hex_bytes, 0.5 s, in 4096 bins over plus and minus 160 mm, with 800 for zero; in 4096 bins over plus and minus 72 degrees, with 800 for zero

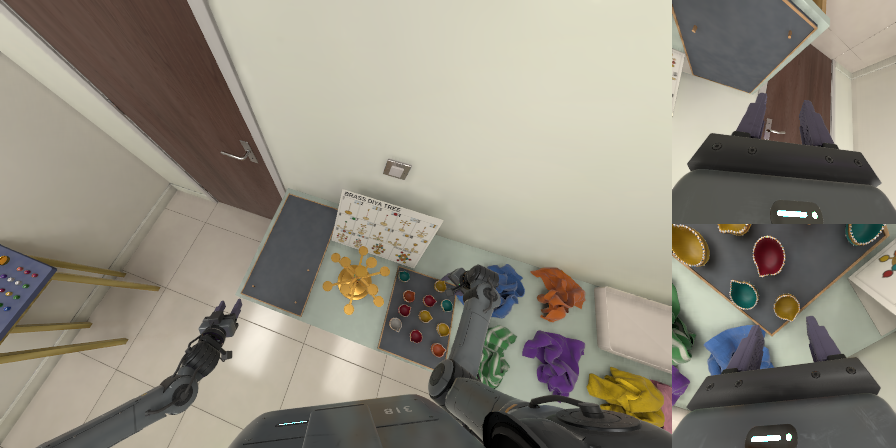R 474 948 100, 0 100 0, -60 0 80, 60. L -370 839 20, -7 74 67, -100 0 -10, 47. Base. Head -6 69. Camera 1078, 0 93 36, 100 0 0

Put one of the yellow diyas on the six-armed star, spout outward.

820838A2E8008007F25B98008008008008008007F2800800800800800
